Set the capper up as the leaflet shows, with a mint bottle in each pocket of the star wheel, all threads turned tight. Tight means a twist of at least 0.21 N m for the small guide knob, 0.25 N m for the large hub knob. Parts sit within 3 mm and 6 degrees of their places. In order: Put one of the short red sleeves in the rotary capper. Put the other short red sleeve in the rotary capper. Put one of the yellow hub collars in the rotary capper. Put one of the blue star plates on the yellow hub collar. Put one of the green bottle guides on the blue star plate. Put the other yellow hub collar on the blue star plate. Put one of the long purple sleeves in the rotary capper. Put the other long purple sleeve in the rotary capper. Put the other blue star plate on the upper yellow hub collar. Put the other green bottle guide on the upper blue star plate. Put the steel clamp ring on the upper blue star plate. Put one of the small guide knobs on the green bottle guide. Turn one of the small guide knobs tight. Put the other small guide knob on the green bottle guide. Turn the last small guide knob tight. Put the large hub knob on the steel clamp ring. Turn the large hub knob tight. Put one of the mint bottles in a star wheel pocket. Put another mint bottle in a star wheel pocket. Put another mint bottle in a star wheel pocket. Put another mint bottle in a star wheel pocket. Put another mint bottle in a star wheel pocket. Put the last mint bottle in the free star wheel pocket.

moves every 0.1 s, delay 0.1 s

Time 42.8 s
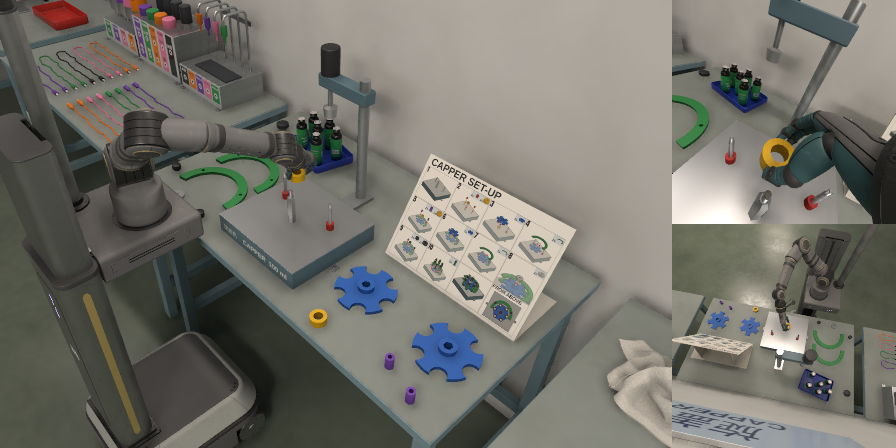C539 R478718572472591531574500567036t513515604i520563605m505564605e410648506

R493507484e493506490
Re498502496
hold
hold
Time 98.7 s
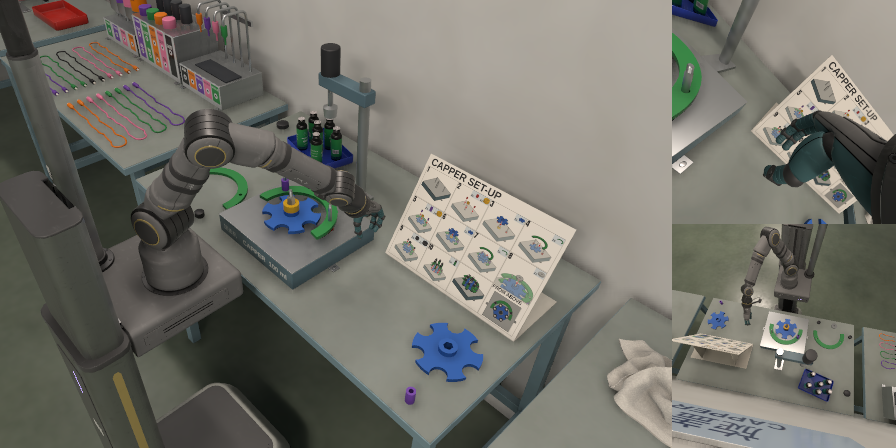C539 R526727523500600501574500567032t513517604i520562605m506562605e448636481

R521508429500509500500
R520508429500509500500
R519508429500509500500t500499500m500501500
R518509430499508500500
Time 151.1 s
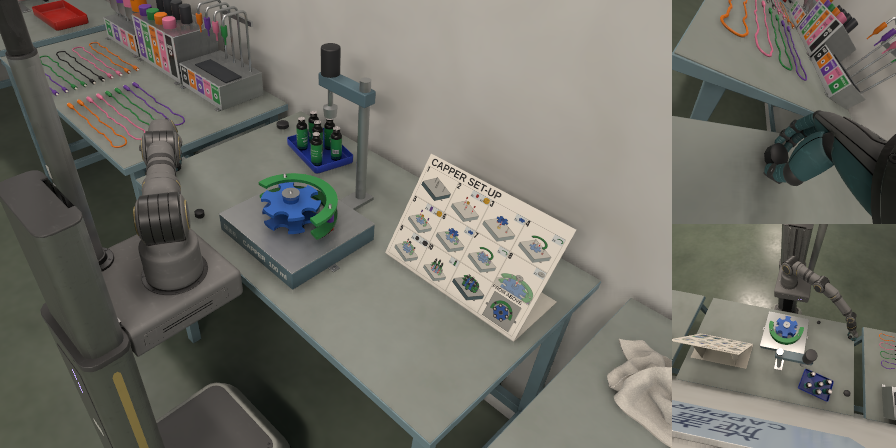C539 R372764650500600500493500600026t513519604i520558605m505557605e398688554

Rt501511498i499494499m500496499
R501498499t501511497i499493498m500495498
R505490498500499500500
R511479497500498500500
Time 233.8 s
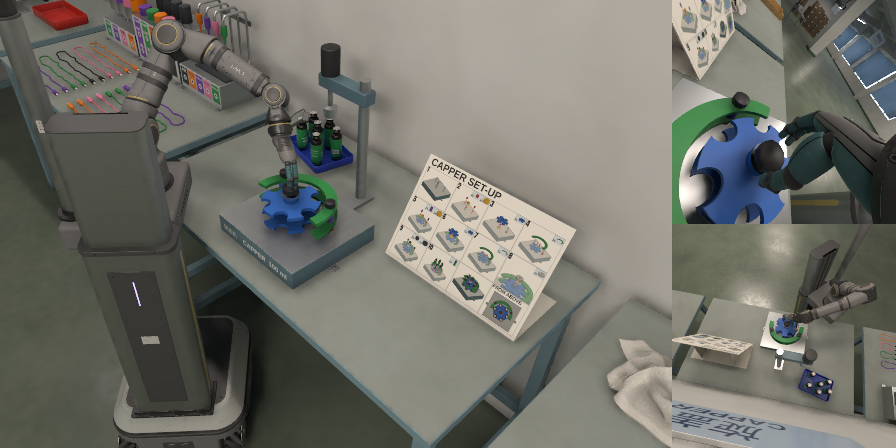C539 R475717570500600500526500403051t513509605i520573605m505571605e396645619

R493500562500480500500t501511499i500494500m500494499
R488511566500479500500t500500499i500501500m500499500
R485516564500478500500t500505500i500497500m500497500
R484517559500478500500t499496501m500501501
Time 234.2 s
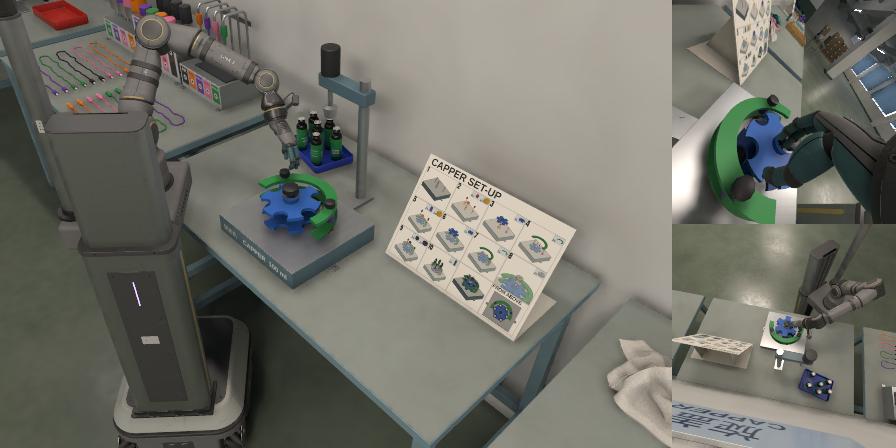C539 R472717590500600500548500412042t513514604i520570606m505567605e385643621

R489515554500477500500t500498501m500499500
R495512551500477500500t500498500
R502511549500476500500i500499500
R507509549500477500500
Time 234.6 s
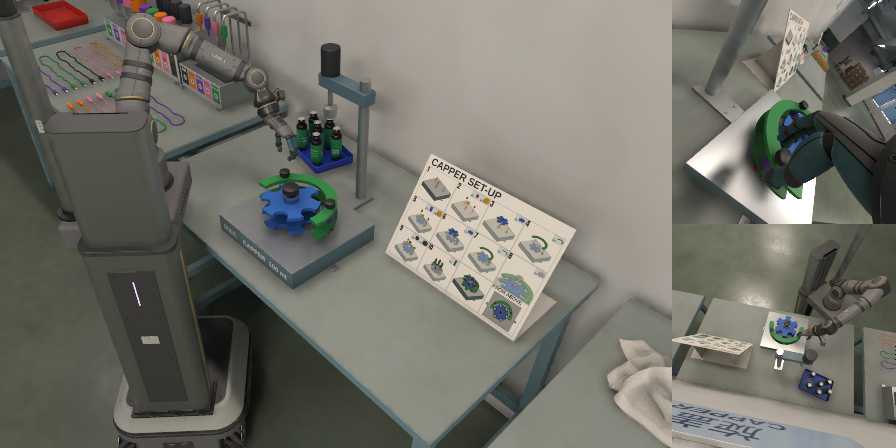C539 R468722607500600499569499427042t513512605i520567606m505567605e377643622

R512508550501476500500t500501500i500499500m500499500
R515508551501476500500i500499500
R518508552501476500500t500503500i500499500
R520508553500477500500t500501500
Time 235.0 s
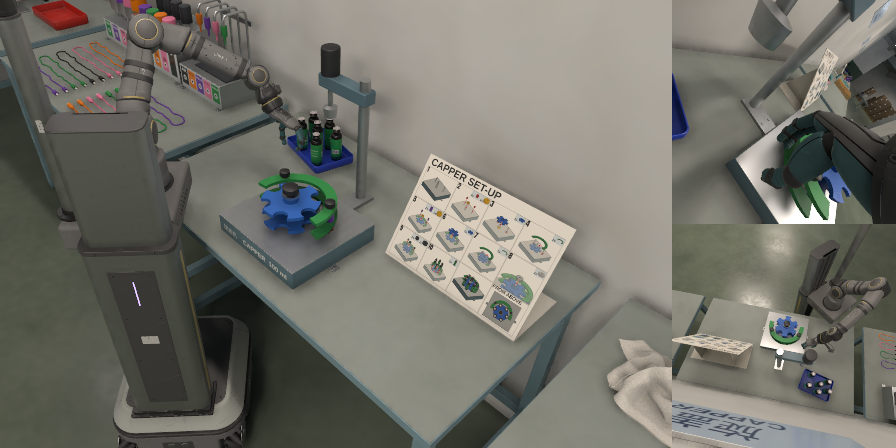C539 R472725624500600500586500448040t513513605i520566606m505566605e378643623

R522508554500477500500t500502500i500498500m500499500
R523508555500476500500t499500500i500499500
R524508554501476500500t500502500i500498500
R524508554501476500500t500500499i500499500m500499500
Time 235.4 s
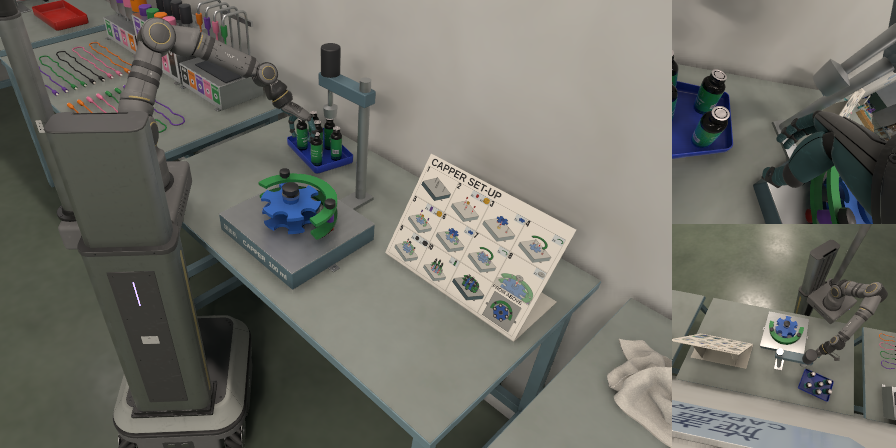C539 R479728642500600499596500473038t513514605i520565606m505565605e384646625

R522509549501477500500t500502500i500498500
R519510542501477500500t500501500i500499500m500499500
R514508530501481500500m500499500
R509505517
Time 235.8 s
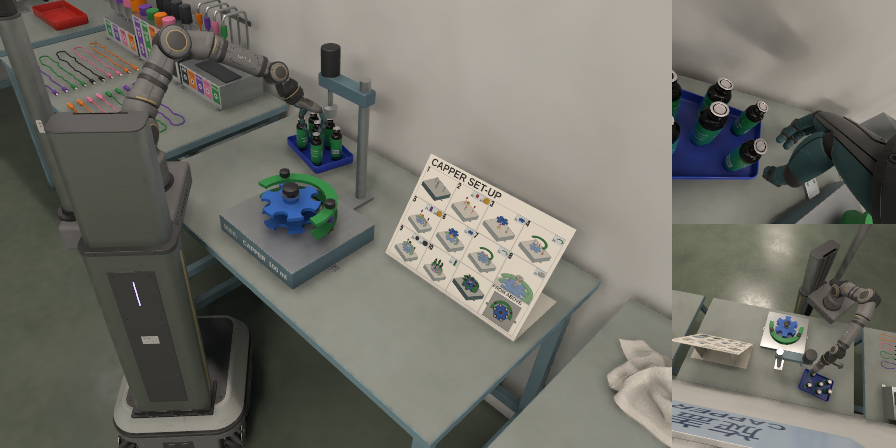C539 R486731657500600499600500499035t513516604i520563606m505564605e394651626

Rt500499500
hold
hold
hold
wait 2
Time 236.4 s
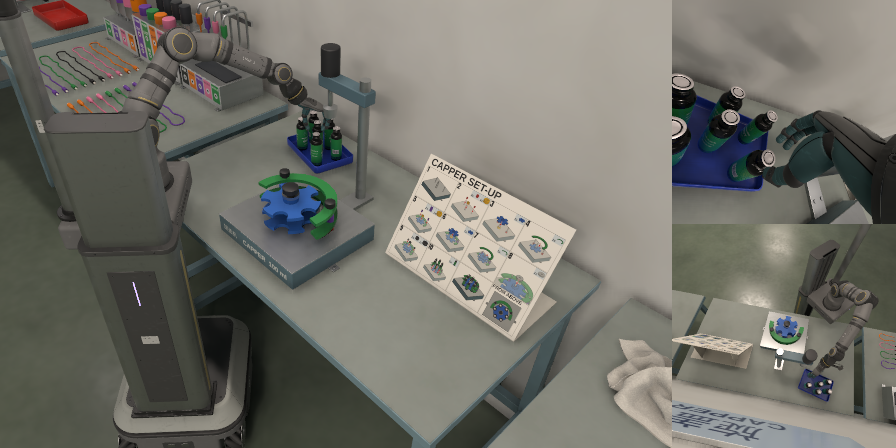C539 R487732660500600500600500506036t513515604i520563606m505563605e397652625

R499500499
hold
hold
R500500500
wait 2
R502505501500499500500
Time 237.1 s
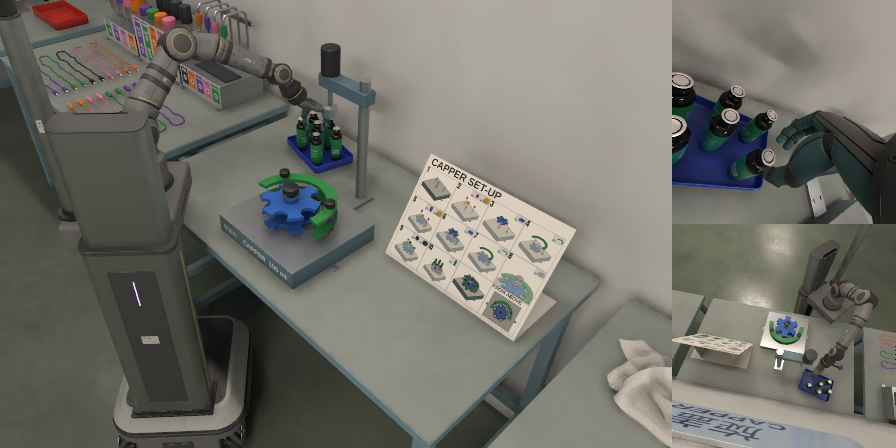C539 R487732660500600500600500506036t513515604i520563606m505563605e397652625

R503510501t500502500i500498500m500498500
R503515501t500504500
R501517501t500502500i500497500
R500515500t500504500i500494500m500495500
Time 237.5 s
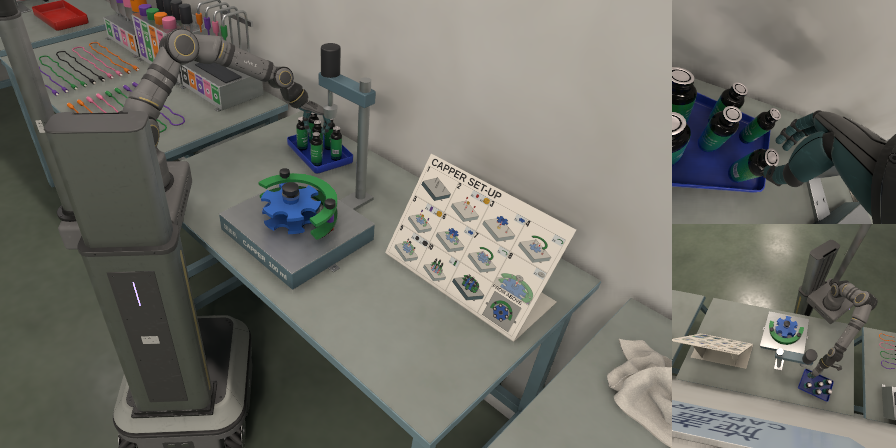C539 R488735660500600500600500507032t513517604i520562606m505562605e398653625

R500510500t500504500i500494500
Rt500504500i500494500m500495500
Rt500504500i500494500m500495500
Rt500504500i500494500m500495500
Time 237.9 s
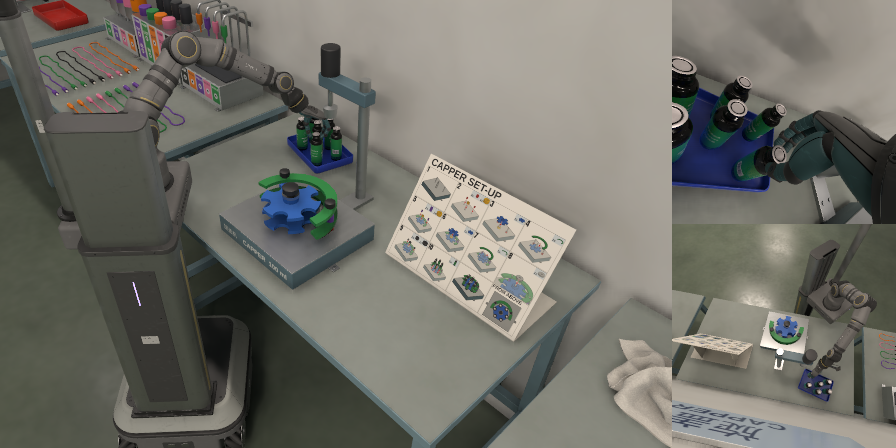C539 R488738660500600500600500507023t513521604i520556606m505557605e399655626

Rt500499500i500499500m500495500
Rt500499500m500497500
Rt501507498i499495498m500499499
Rt501513497i499493498m500498498
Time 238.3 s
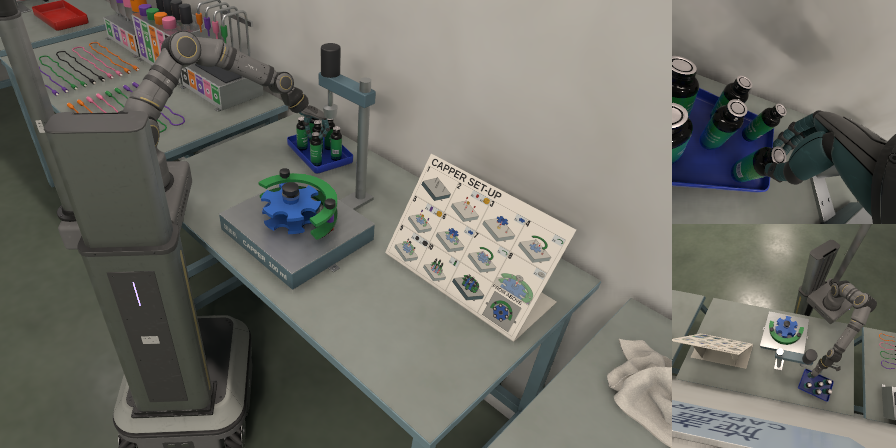C539 R488738660500600500600500507020t513520605i520553606m505553606e399655626

hold
R500495500t501510498m500497499
R500485500i499493498m500496499
R500474500500498500500t501510498
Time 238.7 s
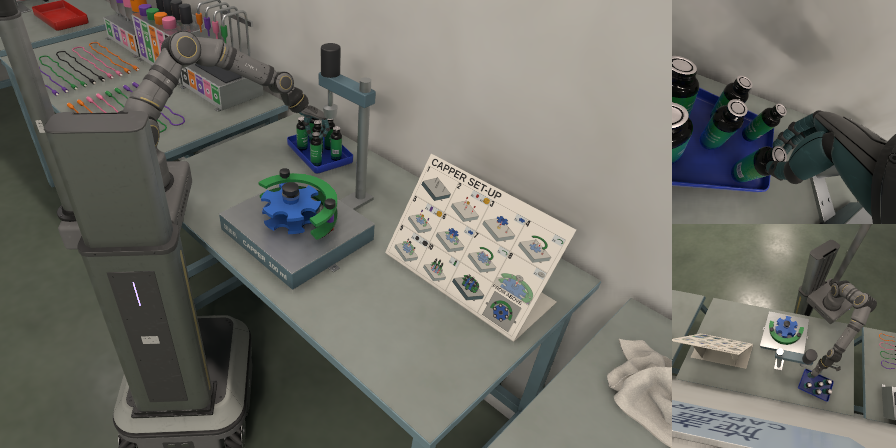C539 R488738660500600500600500507018t512523604i520552606m505553605e399655626

R500465500500496500500
R498460497500491500500t501512497m500496498
R494457492500484500500t502513497i498492498m500495498
R489461483500479500500t502514496
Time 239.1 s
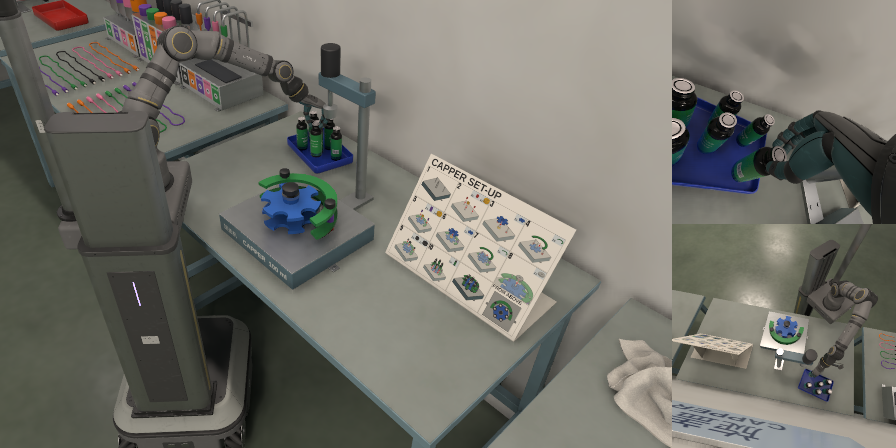C539 R488727660500600500599500513017t512523604i520552606m505553605e398650623

R485469473500476500500
R481480460500476500500i499491497
R479489448500476500500
R479491439500479500500
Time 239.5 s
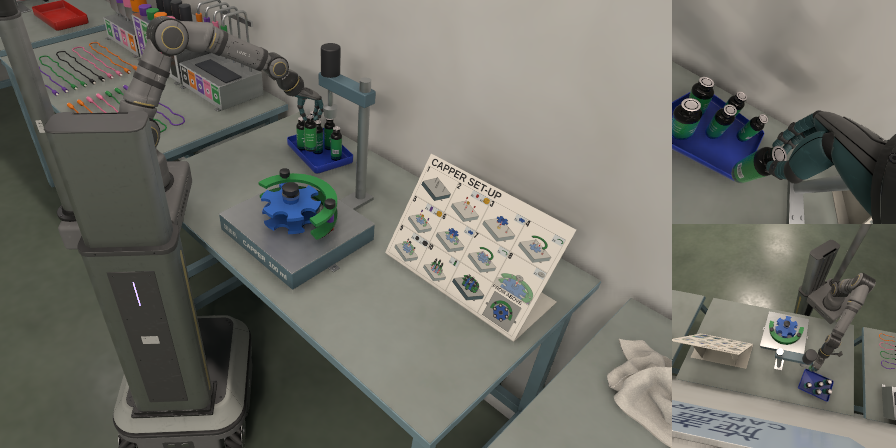C539 R483718650500600500593500538017t513523604i520552606m505553605e397638608

R484487433500483500500
R490481432500488500500
R497476431500494500500
R502472432500499500500
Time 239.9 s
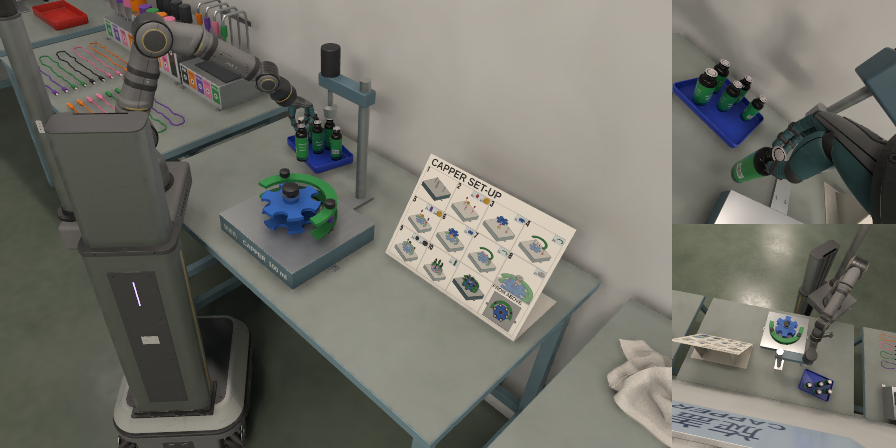C539 R478714629500600500584500554017t513523604i521552606m505553605e394630589

R505470433499504500500
R507469434499508501500
R509468434499511501500
R510469433500514501500
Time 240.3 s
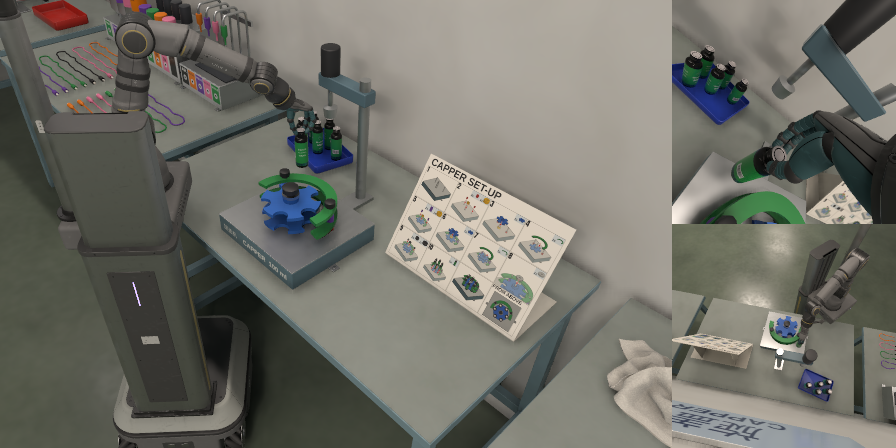C539 R480704606500600500586500551017t513523604i521552606m505553605e388628582

R510470433500516500500
R510472432500517500500
R510475431499517500500
R511482430499517500500
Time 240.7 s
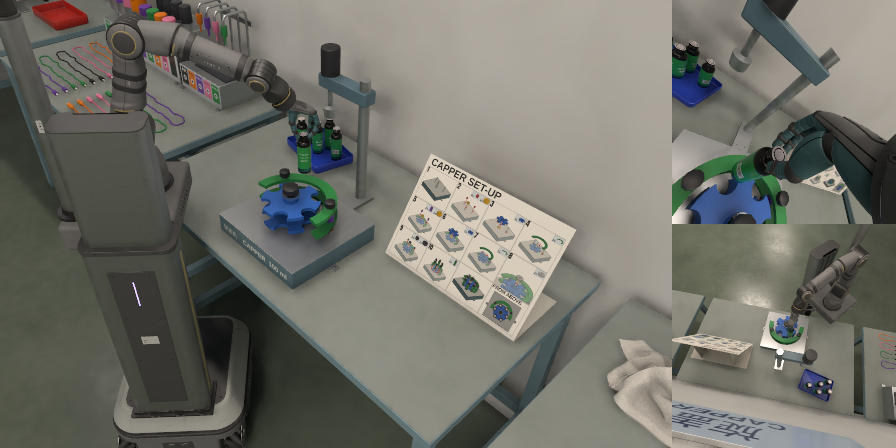C539 R484694584500600500594500535017t513523604i521552606m505553605e385627578

R511490429499516500500
R510504435500511500500
R508522445500505500500
R506534461500499500500
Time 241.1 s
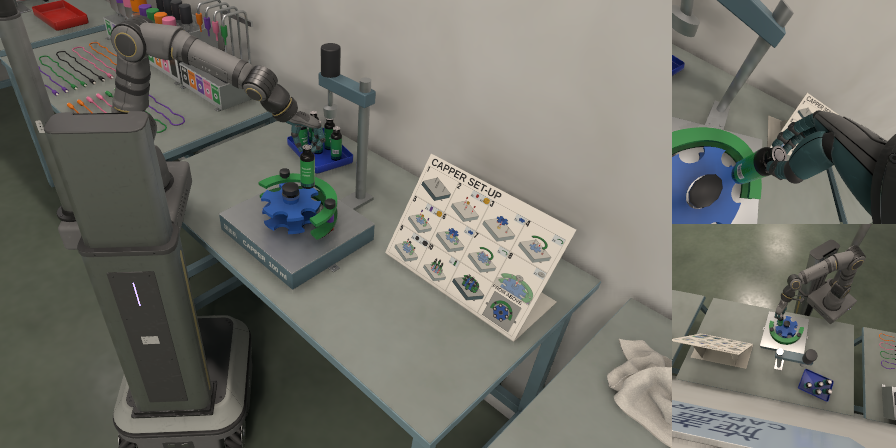C539 R487692561500600500598500519017t513523604i521552606m505553605e388628577

R504536477499495500500
R502527490499495500500
R500515498
Rt503513496i498491497
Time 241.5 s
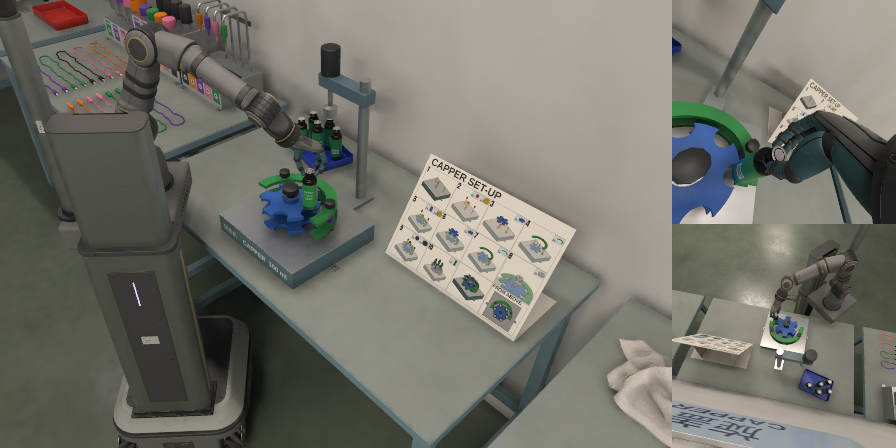C539 R489703553499600500597500524017t513523604i521552606m505553605e396630575

hold
hold
hold
hold
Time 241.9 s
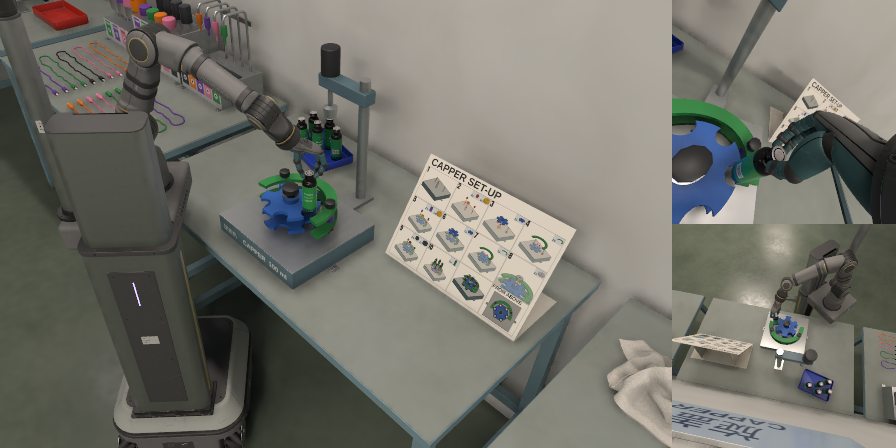C539 R489704553500600500597500524017t513523604i521552606m505553605e397630575

R500499502
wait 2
R498502502501500499500
R496505502502500499500
R495509501
R497513501501500499500
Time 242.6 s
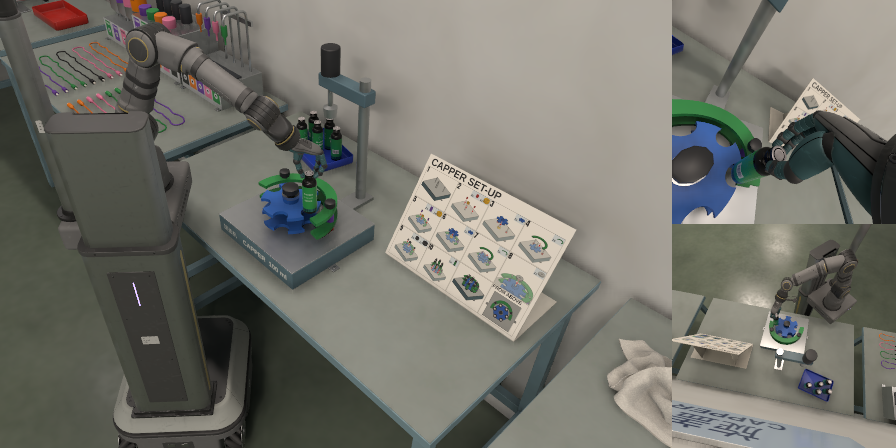C539 R488704553500600501597500524017t513523604i521552606m505553605e397630575

R498520501
R499526501e508503494
R499532501e511505493
R499535501e513506492
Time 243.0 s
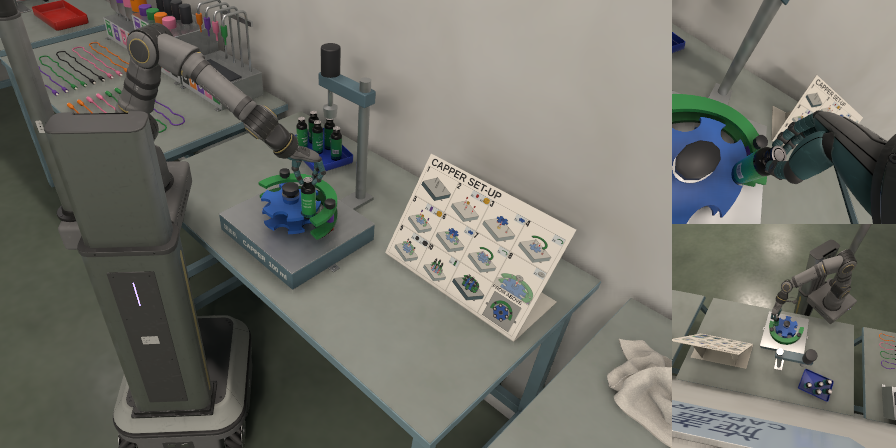C539 R488710553501600502597499524017t513523604i521552606m505553605e398631574

R499534502
R499530502t502510498i498493498m500496499
R500521501t500503499i499498499m500499499
R500512501t500499500i500501500m500501500
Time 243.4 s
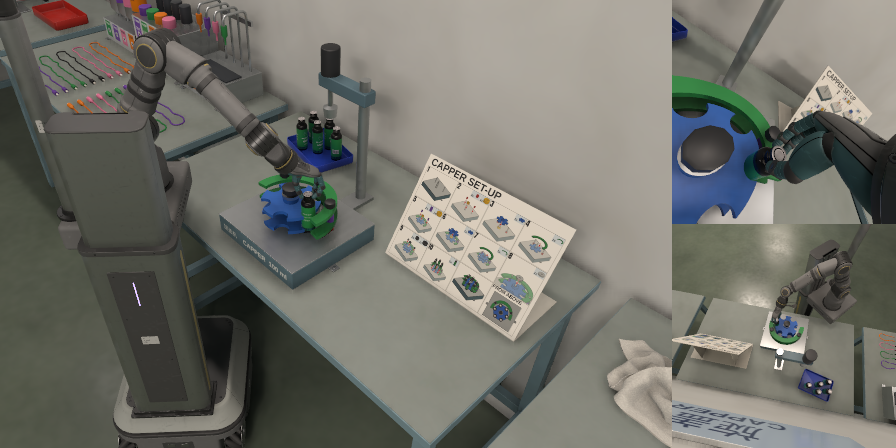C539 R487721553501600502597499524017t513523604i520552606m505553605e402633571

Rt500499500m500502500
Rt500499500i500502500m500502500
Rt500498500i500502500m500503500
Rt500495500i500506500m500505500
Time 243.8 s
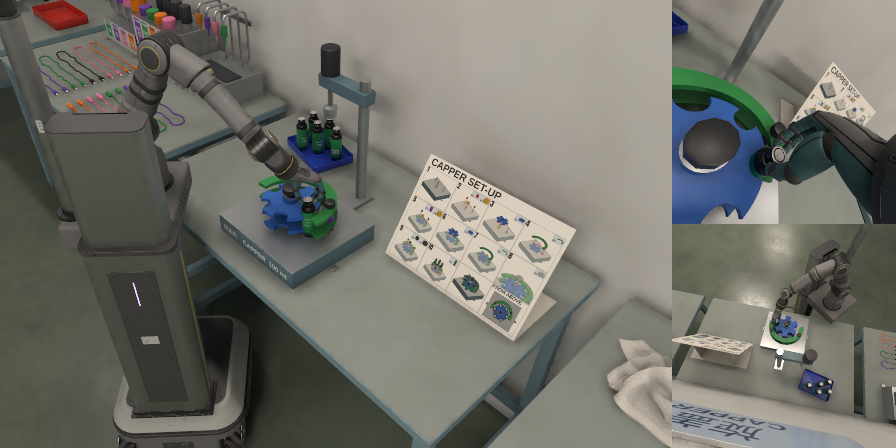C539 R488724553501600502597498524021t513521605i521554606m505555605e404634571

Rt500497500i500507499
Rt500499500i500505499
Ri500502500
R499494502m500501500
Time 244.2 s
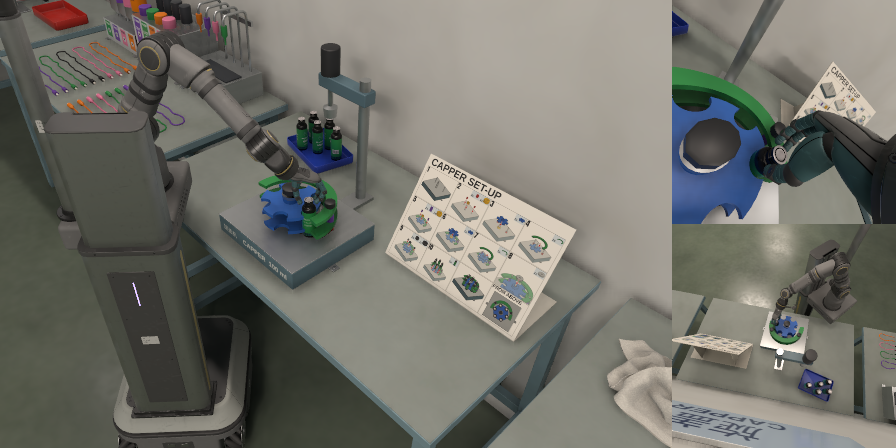C539 R487724553501600502597499524030t513518604i520560605m505559605e404634571

R498485504
R494477514
R487475529500499500500
R481479546500497500500
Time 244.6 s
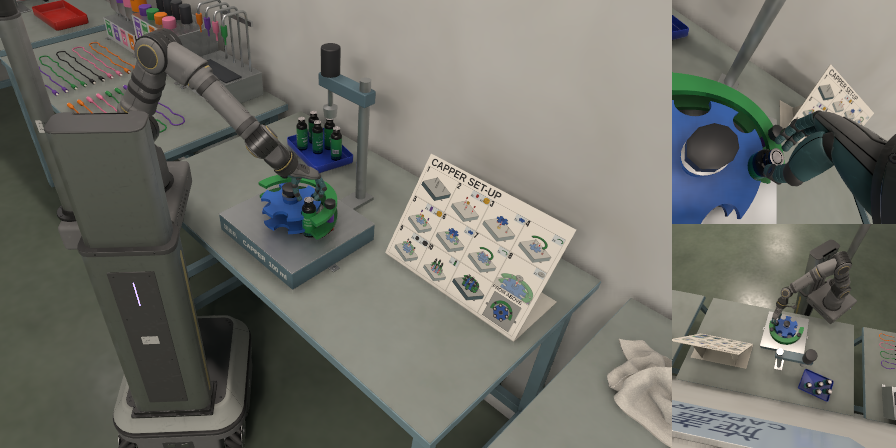C539 R487721554501600502597498524030t513518604i521561606m505560605e401632572

R475487558500495501500
R474493565499494501500m500501500
R473497568499492501500
R474498569500491500500t500499500
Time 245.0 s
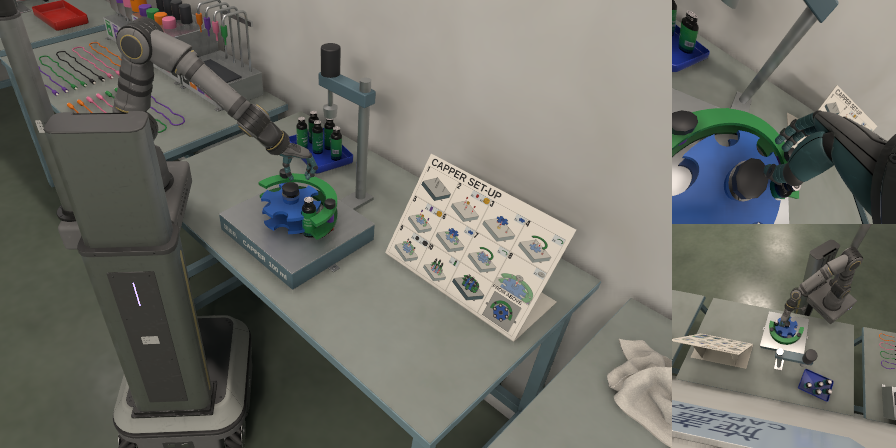C539 R480716571501600501596499528030t513518604i521561606m505561605e390628576

R476497569500488500500
R479495569500487500500i499501500
R482492570500485501500
R487491571500485501500m500501500
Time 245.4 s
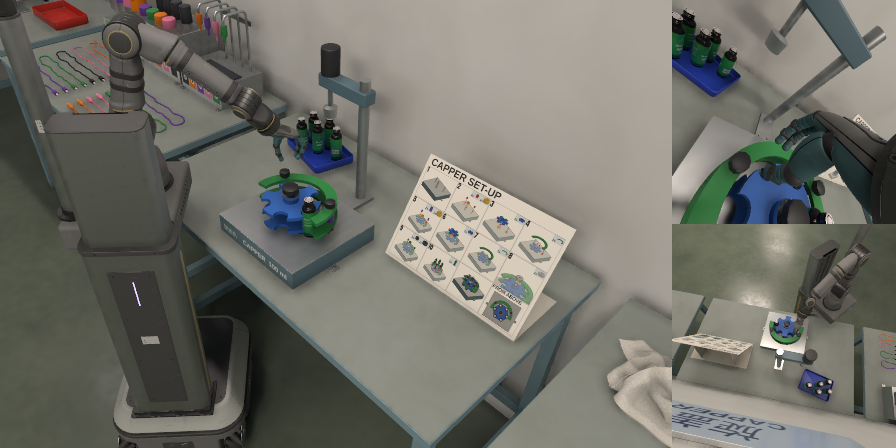C539 R472715593501600501592499539031t513517604i520561606m506561605e382626578

R494491572500485501500
R503493572500488500500
R512497571500491500500
R521502569500497500500t500499500i500501500
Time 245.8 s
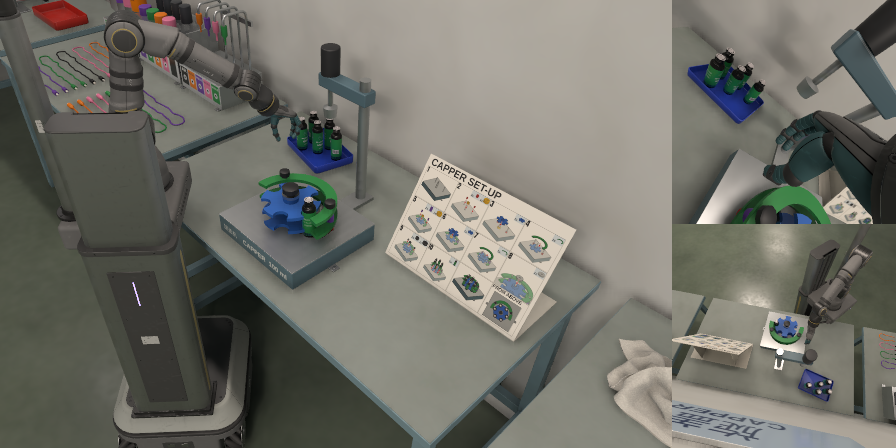C539 R468712616500600500584500554032t513517604i520562606m506562605e382626581

R529509567500502500500
R535514563500506500500
R539519560501510499500
R541522556501512499500t500499500m500501500
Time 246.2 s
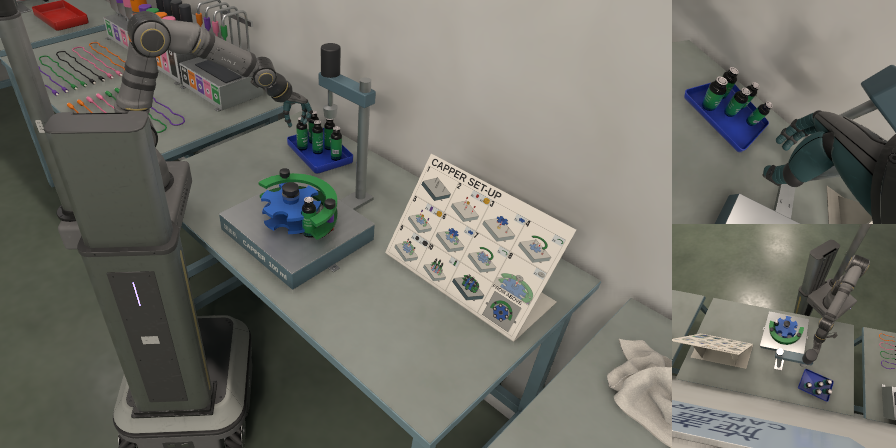C539 R476714638499600500584501555033t513517604i520562606m506562605e394630590

R543525553500515499500
R544527551500516499500
R545529548500517499500
R542529543500516499500i500501500
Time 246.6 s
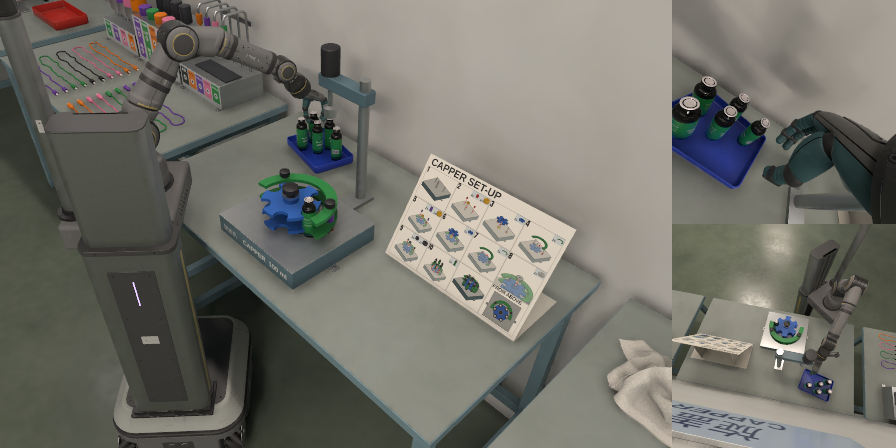C539 R490721656499600500591501541034t513516604i520562606m506563605e405642607

R536528536500514499500
R525522525500510499500
R514513513500506499500
hold
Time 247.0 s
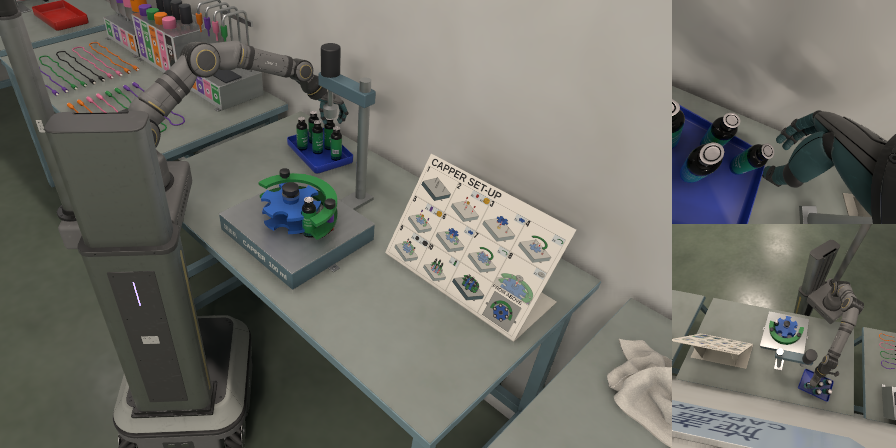C539 R502731669499600500596501526035t513516604i520563606m506563605e413661620

hold
hold
R500500500
hold
R502504500
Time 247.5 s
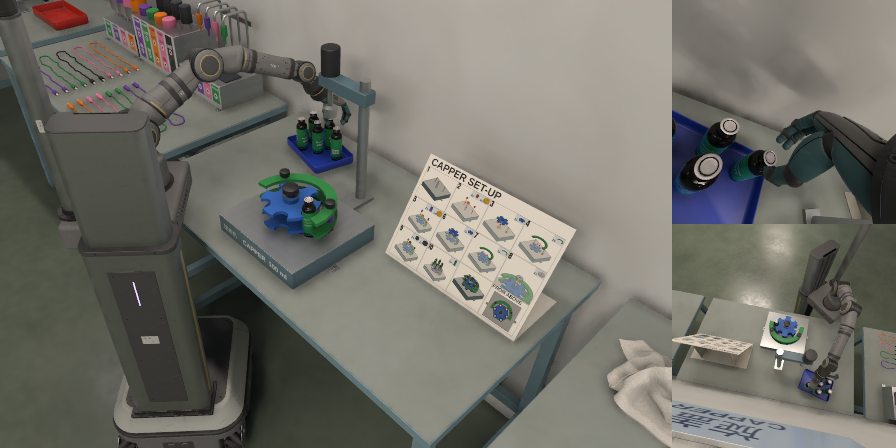C539 R503732670500600500597500524035t513516604i520563606m506563605e414663622

R504509499500501500500t500502500i500498500m500498500
R504515499t500504499i500497499
R503517499t500502500i500497500m500498500
R501514500t500504500i500494500m500495500
